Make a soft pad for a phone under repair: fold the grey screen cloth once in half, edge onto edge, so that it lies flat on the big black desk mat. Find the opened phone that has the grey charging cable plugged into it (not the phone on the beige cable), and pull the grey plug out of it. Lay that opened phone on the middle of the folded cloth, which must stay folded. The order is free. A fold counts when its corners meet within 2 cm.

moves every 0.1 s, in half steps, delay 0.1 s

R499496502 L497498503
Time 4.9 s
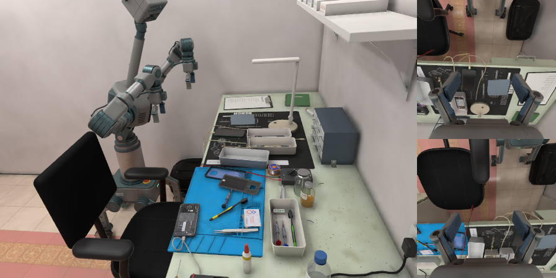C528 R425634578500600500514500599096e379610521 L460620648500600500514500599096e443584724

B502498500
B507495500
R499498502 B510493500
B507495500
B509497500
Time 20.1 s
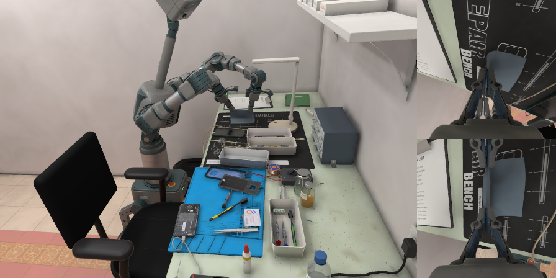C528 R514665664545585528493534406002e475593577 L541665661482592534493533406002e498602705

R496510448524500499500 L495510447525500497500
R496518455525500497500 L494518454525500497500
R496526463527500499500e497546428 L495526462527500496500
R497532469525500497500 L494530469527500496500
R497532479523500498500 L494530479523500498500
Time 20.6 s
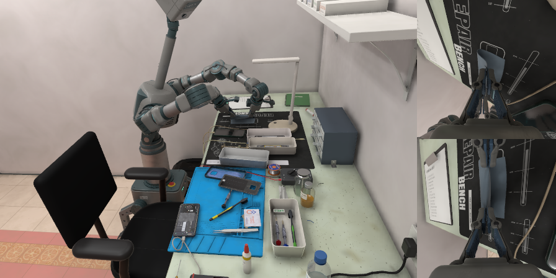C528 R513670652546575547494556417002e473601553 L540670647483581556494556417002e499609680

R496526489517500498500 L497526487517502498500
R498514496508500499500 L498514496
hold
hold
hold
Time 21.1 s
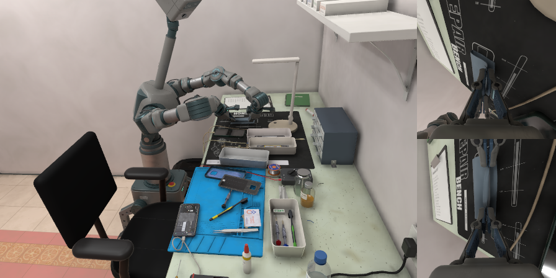C528 R513675649546569555495564424002e474611544 L540675644484575564494564423002e498615670

hold
hold
R499498502 L497498503
R500500503 L498500506
hold
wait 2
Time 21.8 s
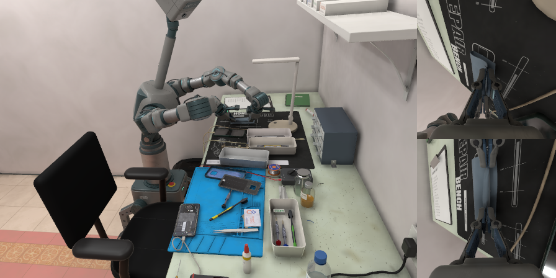C528 R513675649546570555494564423002e474611545 L540675645484575564494564423002e498615671

R497496503500500500511 L497496503501500498511
hold
hold
hold
R496496499 L497496500
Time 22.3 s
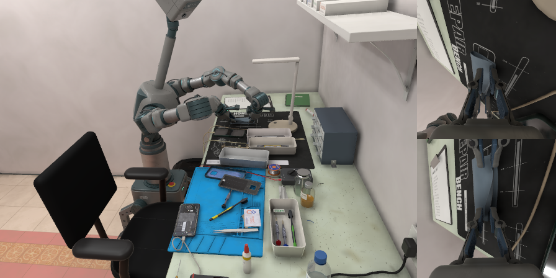C528 R513675649546570555494564423013e474611545 L540675645484575564494564424013e498615671

R488486493 L499484492
R482474488498500499514e482476490 L501474486497500500511
R479468491489500501500e482456506 L502472491493504496500
R480470499479498503531e487446525 L500474500486510491522
R484470507472496506500e487434544 L501478508479514488500
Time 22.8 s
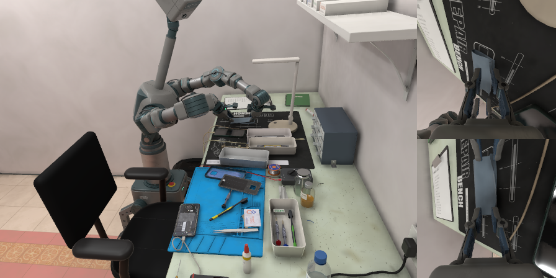C528 R510671647546571553494562422027e471606544 L541671642486577563494563422024e497614669

R484468510467496506522 L500480513476516485519
R483468512465496505500 L500480513476516485500
R481470510468496505517 L500478513476516485519e493458559
R485476506476498504500 L500478513475516487500e492462560
R489482504485498503500e506498521 L500480510476514488511
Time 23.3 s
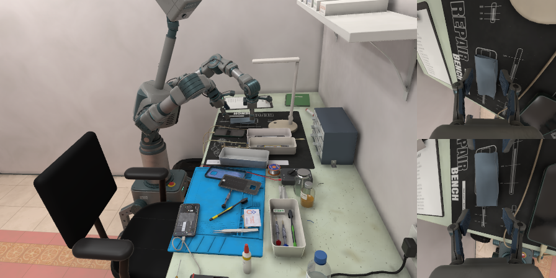C528 R506663649541585531496536407069e467589558 L542666645505589546489546412059e496599686

R495490503490498502500e511508509 L499484507482512490500
L499488504488508493500
L497492503
L497496500498500499500
hold
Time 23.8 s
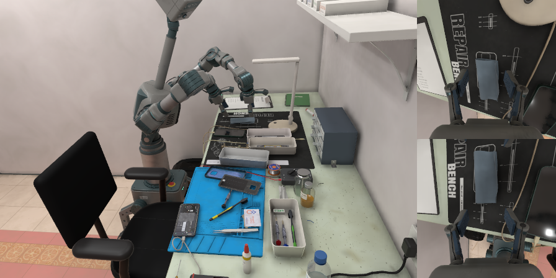C528 R505661649540588524496528404070e467588561 L542663647517593531484534407070e493593697

hold
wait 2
R498496499
R497496497 L497496500
hold
hold
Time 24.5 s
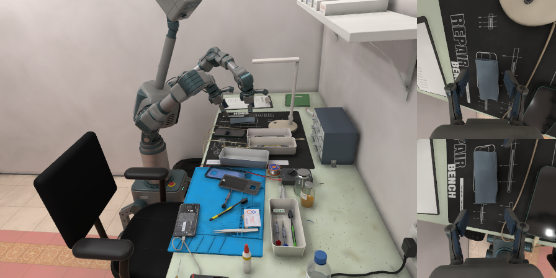C528 R505661649540588525496528404070e467588560 L542663646517593531484534407070e493593697

hold
R495496481500504500500 L498496490497504497500
R493494455499508502500e496518458 L498494480494508498500
R491490426496512502500e489528434 L497492466491512495500
R491492404496516502500 L494492454488516493500
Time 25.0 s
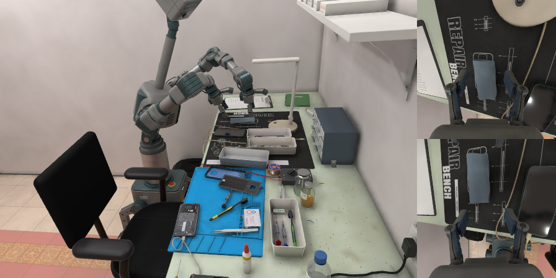C528 R504660642540589522492528404070e466589556 L542662644519594528481531407070e493593697

R490492396496518502500e468530417 L493490445485520490500
R488490395493518502500e468538419 L493488440483522489500
R488490395493518502500e457532423 L494490438482522490500
R488490395495518503500e449530427 L495492439482522490500
R490490396493518505500e453544428 L494490438480524489500
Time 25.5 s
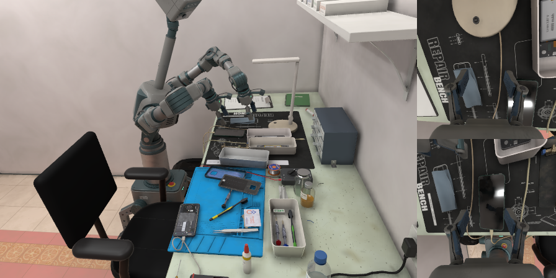C528 R502659613542590512476523406070e456597533 L541661627531595509465520409070e493593695

R491490394492518504500e452548435 L493490440480524489500
R498492395492520504500e451538447 L494490441482522490500
R508492395493520502500e452532458 L497490441483522489500
R518492399493520502500e458528466 L497490441480522489500
R527492401492520504500e469524475 L495494439480522489503
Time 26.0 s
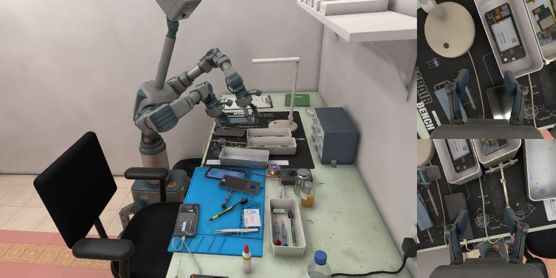C528 R503657584541591500459518410070e441608516 L540659610540590486447510416070e493594693

R540492404492522504500e486520486 L498494439482522490500
R551492410493524502500e499512494 L497492438485520490506
R561494416493524502500e515504504 L498492436486516491500
R568496421492524504500 L498494436487516494503
R574498426492522504500 L498498436487516494500
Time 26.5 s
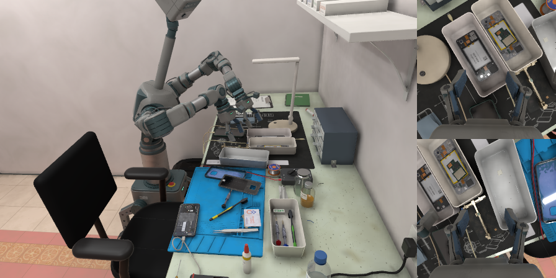C528 R515656561537592488443512419070e436612512 L540658593543584467434505425077e495597688

R580496431492520501500 L501496436486516491504
R579496433492522501500 L501496436486516491500
R579496433492522501500e556492536 L500496438486516491503
R580496434493520499500 L500498438486516491500
R580494434493520499500 L500498438486516491503
